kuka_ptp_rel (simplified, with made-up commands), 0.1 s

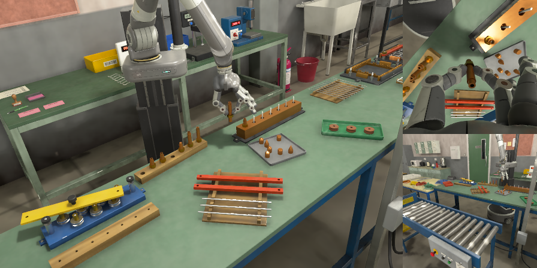R joints -26 33 31 128 -43 28 -3, 312 351 169, 1 7 -100, 16 98 7, 9, tips 0 -17 175, 30 108 170, 0 15 177, -30 102 172. Torso joints 932. Base. Camera 1590 191 801, -87 2 -50, 7 99 -9

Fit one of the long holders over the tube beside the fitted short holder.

PTP_REL {A1 -3.42, A2 0.95, A3 -0.24, A4 -1.99, A5 -0.12, A6 1.22, A7 2.17}
GRIP(0.0)
SET_thumb({thumb_x 0.0, thumb_y 1.1, thumb_z -1.0})
SET_index({index_x 0.0, index_y -3.8, index_z 2.1})
SET_middle({middle_x 0.0, middle_y -2.0, middle_z -1.0})
SET_ring({ring_x 0.0, ring_y -1.3, ring_z 0.8})
